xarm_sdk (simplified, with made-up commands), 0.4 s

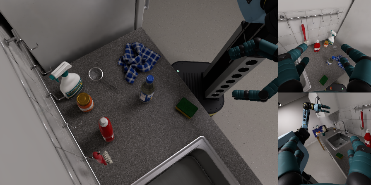R 362 -15 519, -29 96 -7, 89 24 -39, 112, tips 19 -66 131, 19 66 131, -19 66 131, -19 -66 131. L 294 469 577, 85 -4 -53, 6 -98 17, 74, tips 19 44 130, 19 -46 131, -19 -46 131, -19 46 131. Camera 528 683 1004, -5 -35 -93, -100 -2 6
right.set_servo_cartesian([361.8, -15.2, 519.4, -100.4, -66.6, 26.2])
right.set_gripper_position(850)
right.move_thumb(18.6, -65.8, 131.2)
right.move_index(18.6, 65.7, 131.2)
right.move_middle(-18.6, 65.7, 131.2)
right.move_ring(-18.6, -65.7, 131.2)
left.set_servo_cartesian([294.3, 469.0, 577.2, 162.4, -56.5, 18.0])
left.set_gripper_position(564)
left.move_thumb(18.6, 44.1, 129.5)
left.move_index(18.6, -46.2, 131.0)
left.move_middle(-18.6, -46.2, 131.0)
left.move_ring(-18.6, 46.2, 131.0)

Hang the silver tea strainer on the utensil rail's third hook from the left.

right.set_servo_cartesian([362.2, -15.2, 519.3, -100.4, -66.6, 26.2])
left.set_servo_cartesian([383.6, 472.6, 528.2, 140.6, -38.1, 49.7])
left.set_gripper_position(277)
left.move_thumb(18.6, 24.6, 109.7)
left.move_index(18.6, -26.0, 111.2)
left.move_middle(-18.6, -26.0, 111.2)
left.move_ring(-18.6, 26.0, 111.2)
